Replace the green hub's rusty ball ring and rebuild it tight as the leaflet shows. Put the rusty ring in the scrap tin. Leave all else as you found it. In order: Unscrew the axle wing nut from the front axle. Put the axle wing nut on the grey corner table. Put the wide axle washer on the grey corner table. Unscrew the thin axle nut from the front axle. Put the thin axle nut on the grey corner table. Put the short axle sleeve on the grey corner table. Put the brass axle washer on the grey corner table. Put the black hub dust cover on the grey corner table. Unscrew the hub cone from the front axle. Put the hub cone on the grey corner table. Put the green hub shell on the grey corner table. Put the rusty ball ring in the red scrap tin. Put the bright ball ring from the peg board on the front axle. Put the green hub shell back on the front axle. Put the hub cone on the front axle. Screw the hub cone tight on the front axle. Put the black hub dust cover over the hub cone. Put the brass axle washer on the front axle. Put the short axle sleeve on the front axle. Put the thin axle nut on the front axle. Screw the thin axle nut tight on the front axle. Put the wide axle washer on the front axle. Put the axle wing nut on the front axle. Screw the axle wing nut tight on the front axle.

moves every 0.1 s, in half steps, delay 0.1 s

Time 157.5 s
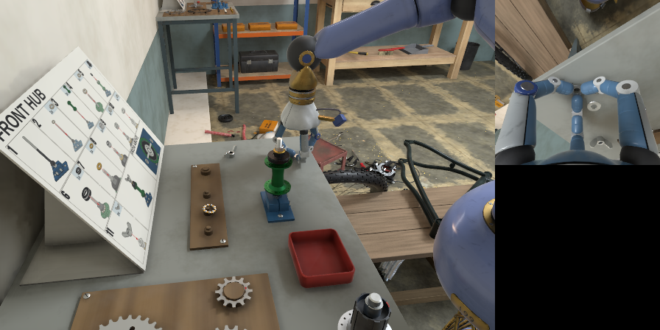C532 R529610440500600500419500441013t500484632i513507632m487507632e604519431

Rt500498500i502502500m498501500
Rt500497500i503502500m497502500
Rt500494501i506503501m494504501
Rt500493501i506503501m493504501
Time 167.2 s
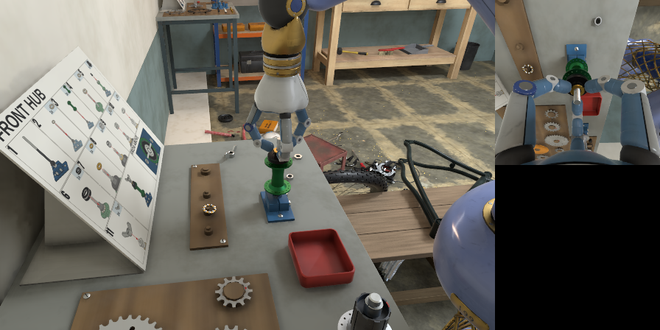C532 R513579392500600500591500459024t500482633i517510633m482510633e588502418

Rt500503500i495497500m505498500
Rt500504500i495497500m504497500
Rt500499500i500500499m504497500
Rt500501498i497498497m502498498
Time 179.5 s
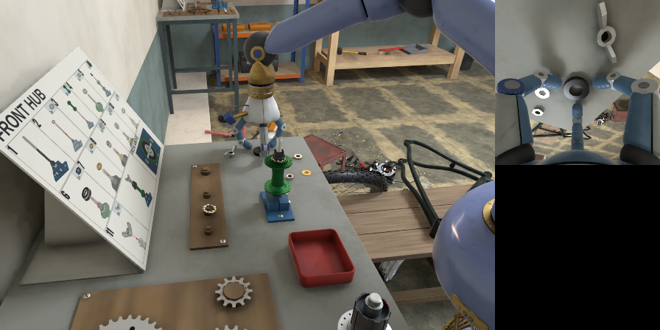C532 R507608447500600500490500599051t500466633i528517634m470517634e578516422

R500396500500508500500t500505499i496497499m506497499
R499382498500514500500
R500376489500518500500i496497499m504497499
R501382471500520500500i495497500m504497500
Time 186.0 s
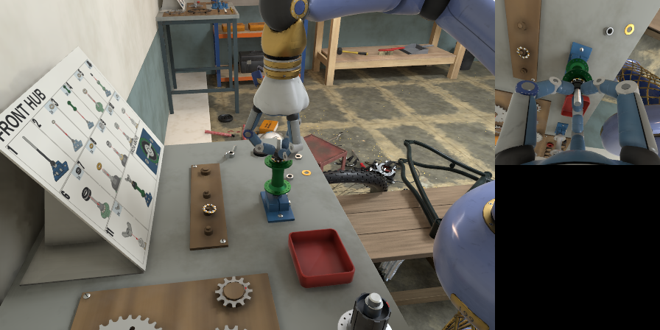C532 R513580392500600500599500485013t500485632i513507633m489507633e586518426

R500500500500624500500t500497500i502502500m497501500e506462482
R500500500500626500500t500493500i506504500m493504500
R500500500502624499500i506504500m493504500
R500498500502622499500t500497500i504503500m495503500
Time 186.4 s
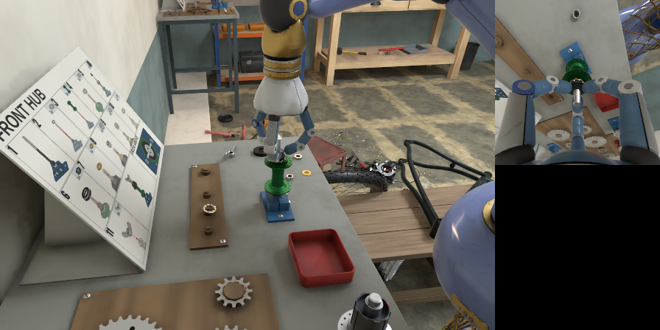C532 R513580392500600500554500416020t500481632i516509633m485509633e588510423

R500498500500624500500i501501500m498501500e503458475
R501498502500624500500t500501500
R501500502500622500500
R500500500500624500500
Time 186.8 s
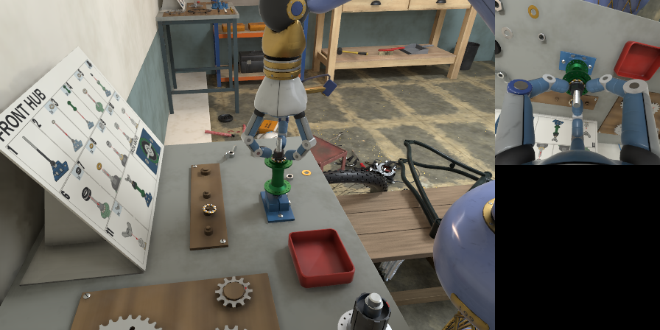C532 R513580392500600500469500405029t500477632i520511633m481511633e588500417

R500498500500626500500
R500498500500624500500
R500498500502624499500
R501498502502622499500
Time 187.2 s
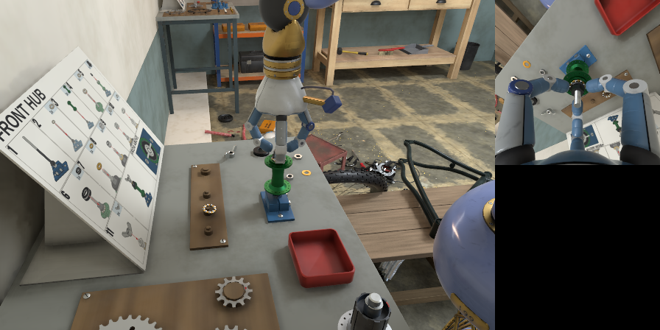C532 R513580392500600500406500465029t500478632i520511633m480511633e588491409

R501498502501624502500
R500500500501624502500
R500500500500624500500
R500498500500622500500
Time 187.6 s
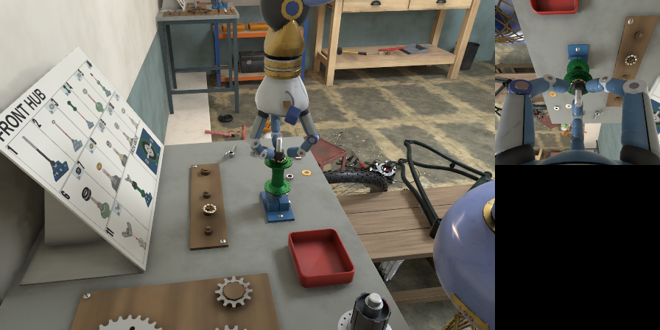C532 R513580392500600500414500551029t500478632i520511633m480511633e586484399

R501498502500622500500
R500498500502624499500
R500498500502624499500e495490476
R500498500503622501500t500505500i496497500m504498500e501498493
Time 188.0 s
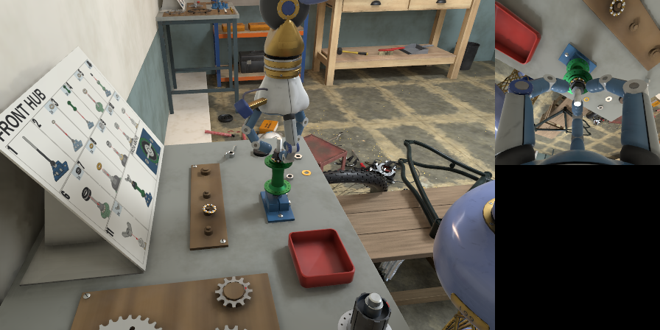C532 R513580392500600500486500599029t500478632i520511633m480511633e584479391

R501500502501624502500e503500501
R500500500500596500500i496497500m504497500e502502506
R500500500500548500500t500503500i495498500m504497500
R500500500500514500500t500503500i495498500m504497500
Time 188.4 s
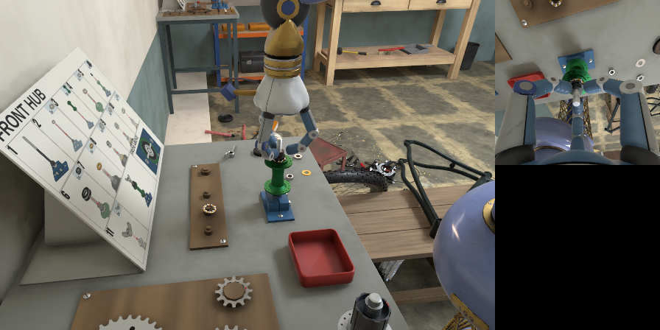C532 R513580392500600500563500578020t500482632i516509633m484509633e585479390

Rt500503500i495498500m505498500
Rt500498500i495497500m505498500
R500500500500472500500t500501499i497498498m503499498
R500500500500426500500t500506496i492495493m508496493
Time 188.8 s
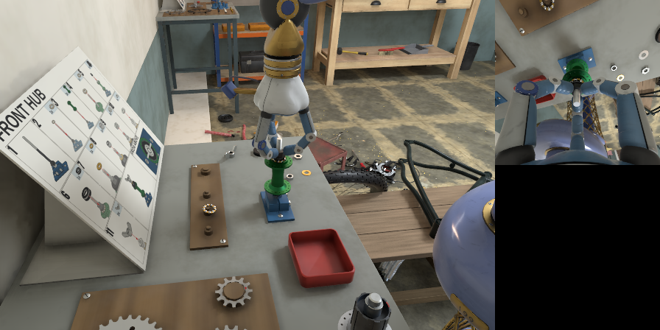C532 R513580392500600500568500573013t500484633i512507634m488507633e585479391

R500502500500390500500t500510494i487493489m512493489
R501502497500376500500t500508495i488493490m511494491
R501500497500374500500t500507496i489494492m509494493
R501500497497376499500i489495492m508494494
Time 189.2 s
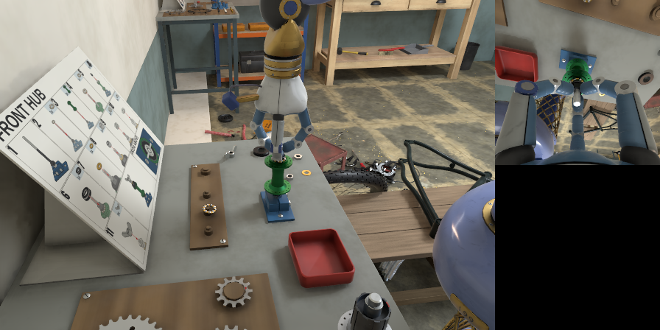C532 R513580392500600501507499600011t500485632i512506633m490507632e586483397

R501502497497376499500
R501502497499376498500t500505497i489496493
R501502497500374500500m507493495
R501502497500376500500i490496493
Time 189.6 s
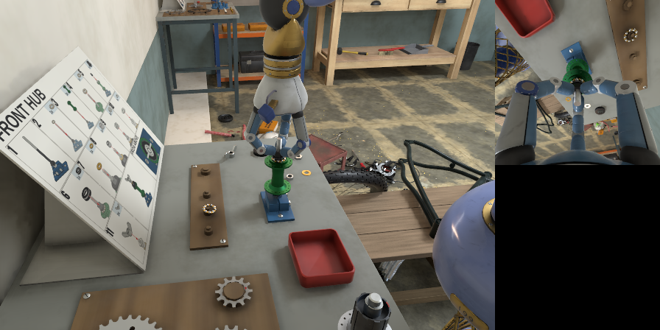C532 R513580392500600500426500567011t500486631i512507633m490508632e588490407

R501502497497376499500
R501502497499376498500
R503502497499374498500m507494495e500550541
R503504497499374498500i490496493
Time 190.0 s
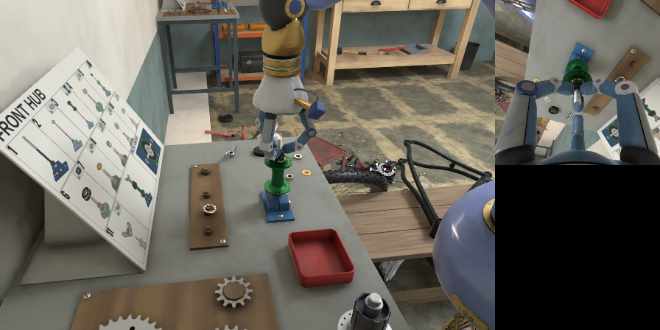C532 R513580392500600500401500485011t500486632i512507633m489508632e588498415

R502504499497376499500
R501504497498376501500
R501504497500374500500e495550526
R501504497500376500500
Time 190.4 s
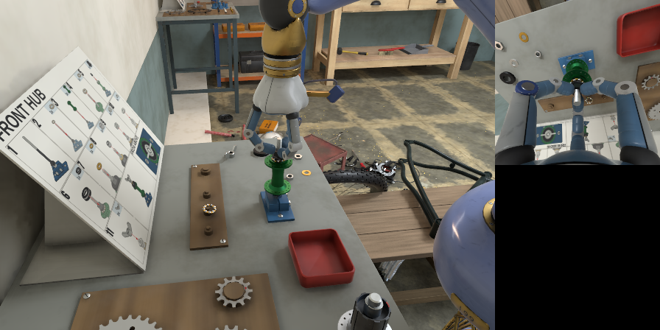C532 R513580392499600500450499413011t500486631i511507632m489508632e588508422

R501504497499374498500
R501504497499374498500
R499504498500376500500e494516507
R499504498500374500500e499504503
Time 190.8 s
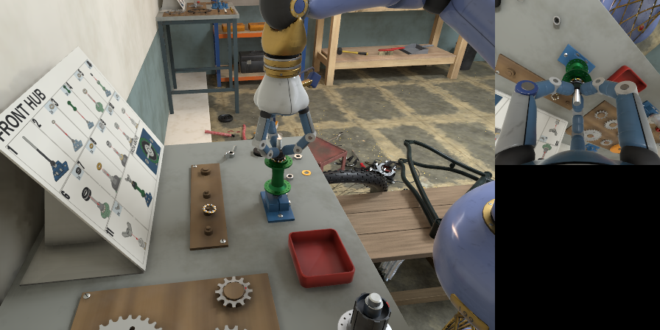C532 R513580392500600500536500407011t500485631i511507632m489507632e587516426

R499504498500374500500e497498499
R499504498499374498500
R499504498500404500500t500502499i495498497m504497497
R498504496500454500500t500499500i499500500m500499500
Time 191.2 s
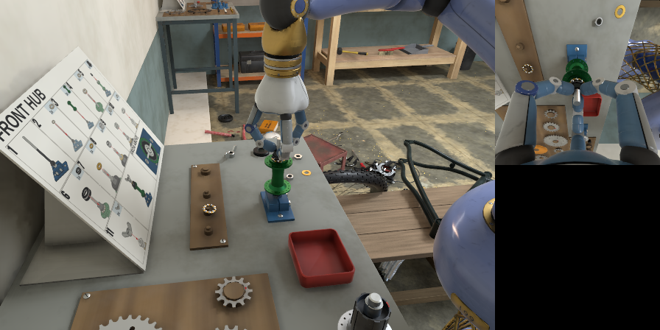C532 R513580392500600500596500471011t500485631i511507632m489507632e587517426

R498504496500516500500i501500500m499500500
R499504498499574498500t500498500i501501500m498501500
R499502498500612500500t500497500i502501500m497501500e505468487
R499502498500624500500t500497500i502502500m497502500
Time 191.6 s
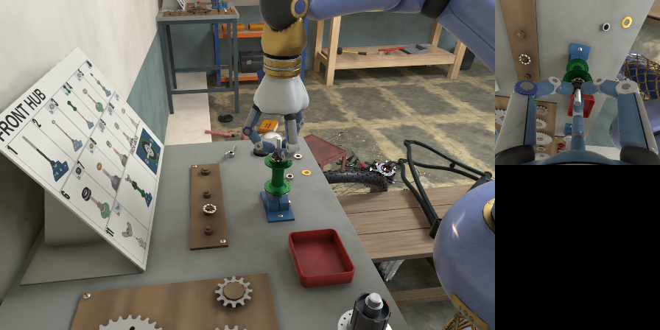C532 R513580392500600500595500468014t500484631i513507632m488508632e587517426

R502500499500626500500t500495501i506504500m494503500
R500500500500624500500i506505499
R500500500502624499500i504503500e504458477
R500500500502624499500i501501500
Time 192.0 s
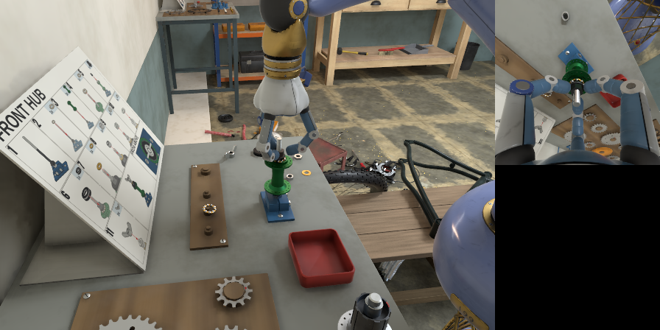C532 R513580392500600500534500406025t500479632i518510632m483511632e588508422

R500498500500624500500
R501498502500624500500
R501498502500622500500
R500498500500624500500
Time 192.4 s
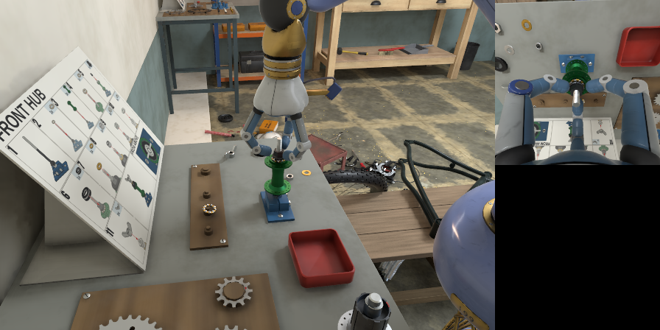C532 R513580392500600500449500414028t500478632i519511632m481511632e588499416

R500498500500624500500
R500500500500626500500
R501500502500624500500
R501498502500624500500
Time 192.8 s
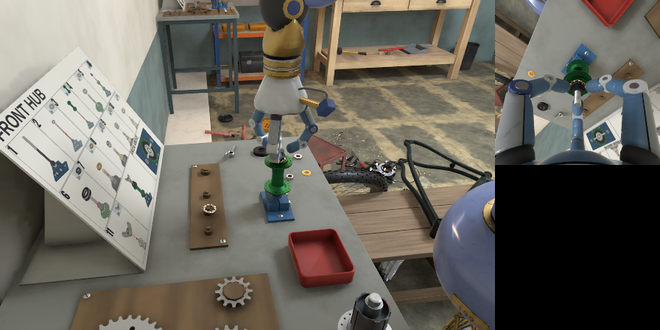C532 R513580392500600500401500486028t500478632i519511632m481511632e588490407

R500498500503622501500
R500498500502624499500
R500498500500626500500
R501500502501624502500
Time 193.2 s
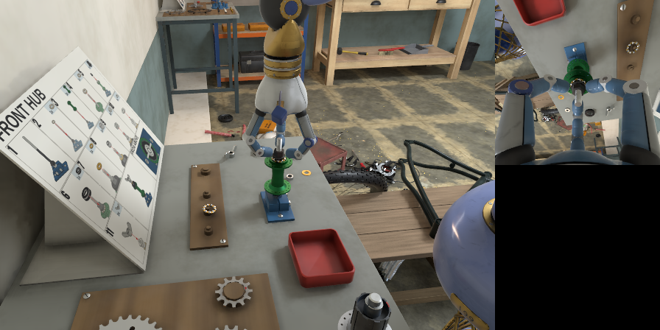C532 R513580392500600500427500569028t500478632i519511632m481511632e586483398

R500500500501624502500
R500498500500622500500e495488476
R500498500500622500500t500505500i496497500m504497500e497496488
R500500500502624499500e498498496
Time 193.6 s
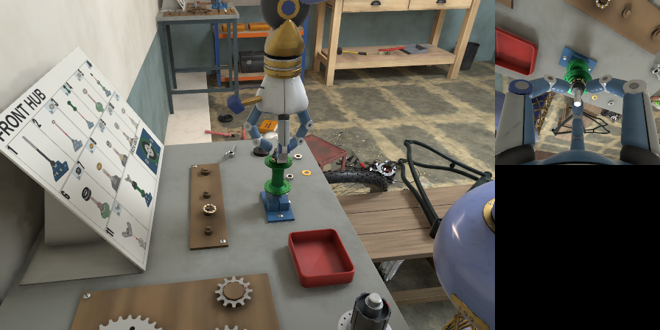C532 R513580392500600500508500600028t500478632i519511632m481511632e585479390

R502500499502598499500t500505500e501502502
R500500500500550500500t500504500i496498500m504498500
Ri496498500m504498500
Rt500498500i496498500m504498500
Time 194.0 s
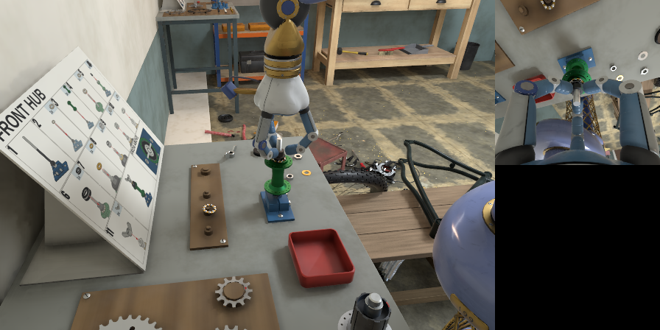C532 R513580392500600500568500574018t500484632i515509632m485508632e585479390

Ri496498500m504498500
R500500500500472500500t500501499i499499499m501499499
R500500500500426500500t500505498i496498497m504498497
R500500500500390500500t500507497i493496494m507496494
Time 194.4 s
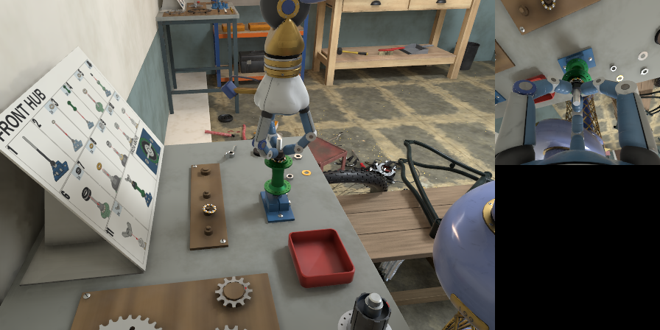C532 R513580392500600500563500578014t500483632i512507633m488507633e585479391

R500502500500378500500t500507497i492495494m509496494
R500502500499374498500
R500500500497376499500i491495494m507495495
R499502498498376501500
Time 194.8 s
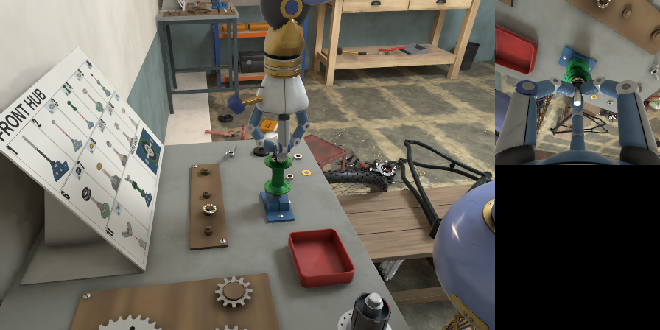C532 R513580392500600501484499599012t500486632i513507632m489507632e587484399

R501502497498376501500
R501502497500374500500
R501502497499376498500
R501502497499376498500
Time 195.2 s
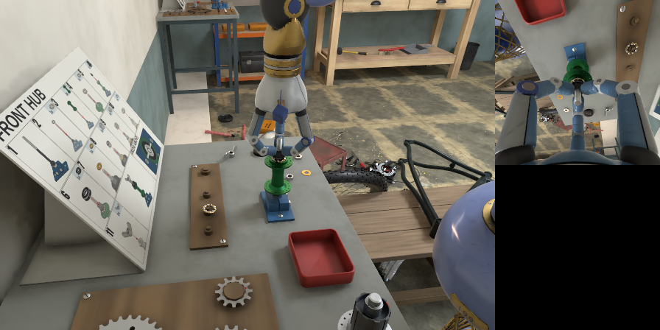C532 R513580392499600500413500549012t500486632i513507632m489508632e588491409

R501502497499376498500
R501502497500376500500
R501502497498374501500i490496493e498550538
R501502497497374499500
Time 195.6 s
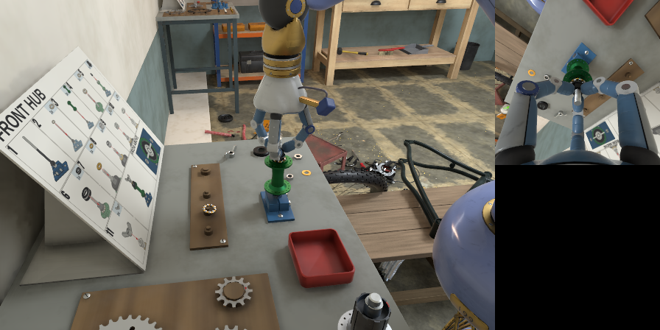C532 R513580392500600500407500464012t500486632i512507632m489508632e588500417

R501502497499376498500
R501504497500376500500e493548525
R501504497500374500500
R501502497500376500500
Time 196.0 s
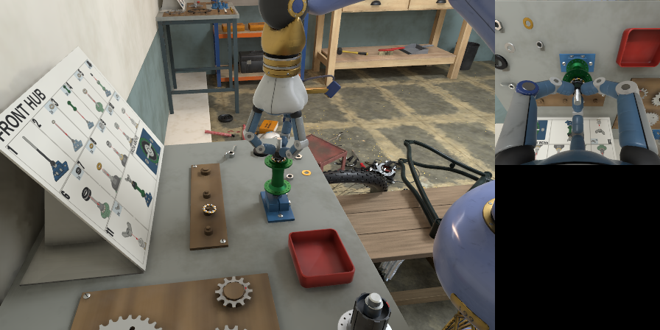C532 R513580392500600500471500404012t500486632i512508632m489507632e588510423

R501502497500374500500
R501504497499376498500e495520509
R501504497499374498500
R501502497500374500500e498502501
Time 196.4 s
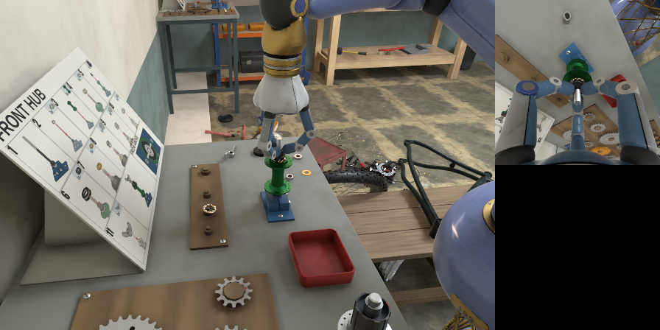C532 R513579392500600500556500417012t500486632i512507632m489507632e587517426

R501502497500376500500
R501502497500404500500t500503498i495498497m504497497
R499504498499452498500t500500499i499500500m500500501
R499504498500516500500t500499500i501501500m499500500
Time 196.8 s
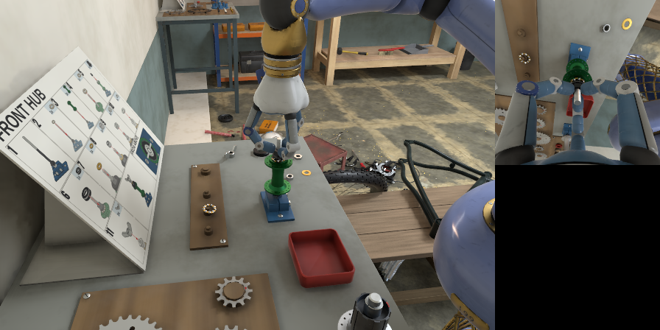C532 R513579392500600500599500486012t500486632i512507632m489507632e586519427

R499502498500576500500t500498500i502501500m498501500
R502502499500614500500t500497501i502501500m497501500
R502502499500626500500t500497500i502502500m497502500
R500500500500624500500t500493500i505503500m494503500e505460481
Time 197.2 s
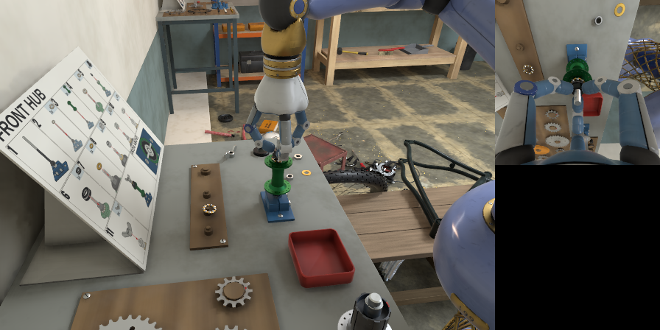C532 R513580392500600500585500448016t500484632i514508632m487508632e587514425

R500498500500624500500t500493500
R500498500500626500500t500496500
R500500500502624499500t500500501
R500500500502624499500e501458471
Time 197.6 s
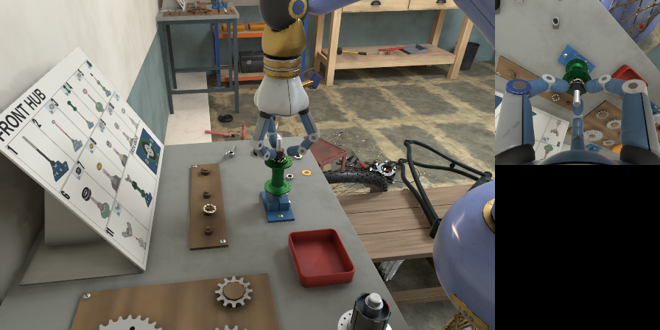C532 R513580392500600500513500401028t500476632i519511632m482511632e588505420

R500498500500624500500
R501498502500622500500
R501498502500624500500
R500498500500624500500
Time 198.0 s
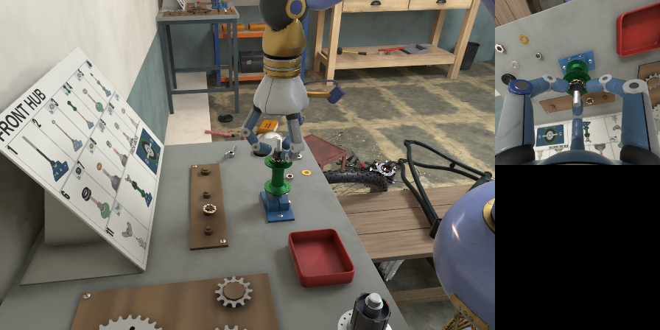C532 R513580392500600500431500428028t500478633i519511632m481511632e588496414

R500498500501626502500
R500500500500622500500
R501500502500622500500
R499498503502624499500
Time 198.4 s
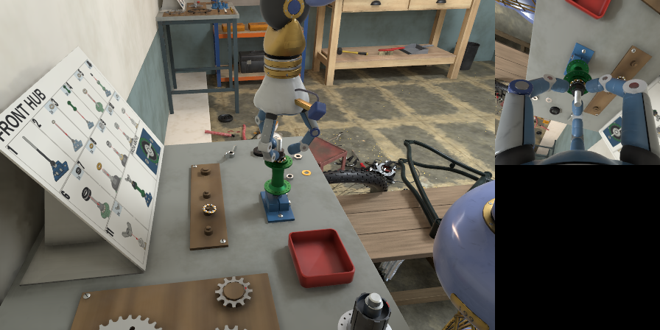C532 R513580392500600500400500509028t500478633i519511632m481511632e588488405

R500498500502626499500
R500498500500624500500
R501498502501624502500
R501498502503622501500
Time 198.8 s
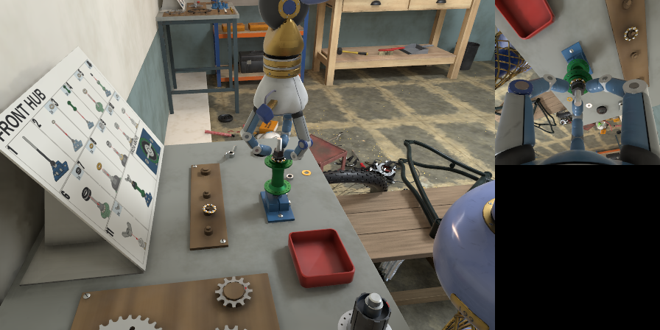C532 R513580392501600500445500583028t500478633i519511632m481511632e586481395

R500500500502624499500e493486473
R499500498500624500500t500506500i496498500m504498500e498496490
R500500500500622500500e503500501
R500500500500596500500i496498500m504498500e503500501
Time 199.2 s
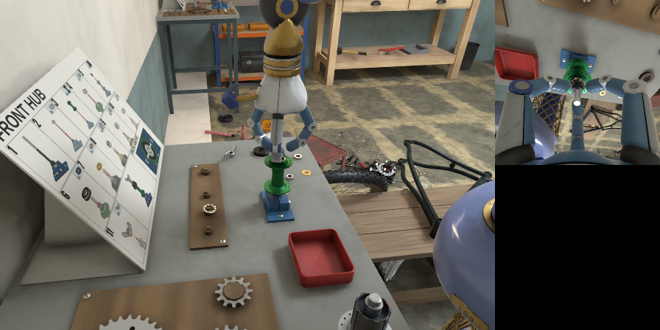C532 R513580392500600500530500595027t500479633i519511633m482511632e584479390

R500500500500550500500t500504500i496497500m504497500
Rt500504500i496497500m504497500
Rt500499499i496497500m504497500
Rt500498499i495498500m504498500
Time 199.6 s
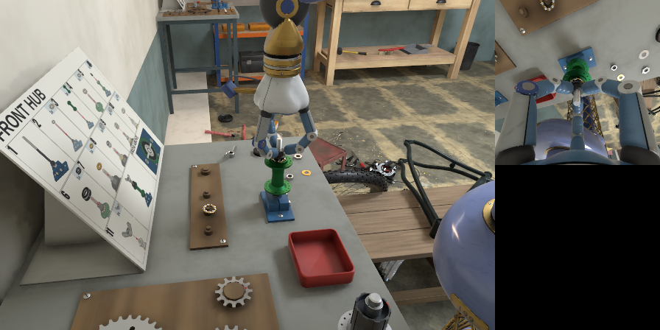C532 R513580392500600500568500573015t500485633i514508633m487508632e584479390

R500500500500472500500t500502498i498499498m502499498
R500500500500424500500t500506497i495498496m505498496
R500500500500388500500t500508496i492496493m508496494
R500500500500376500500i491495493m508496494
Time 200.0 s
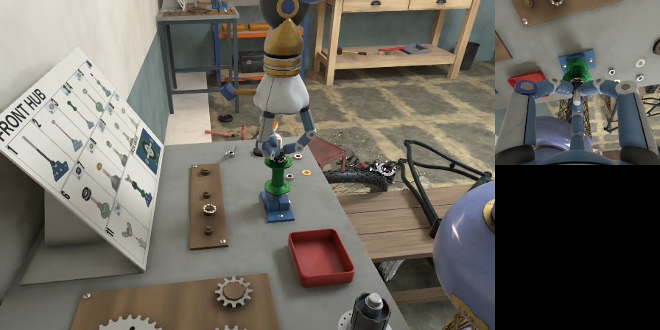C532 R513580392500600500549500587013t500485632i512507633m488506632e585480392

R500500500498374501500i491495494
R500500500498376501500t500506497m507495495
R501500497500376500500
R501500497500376500500
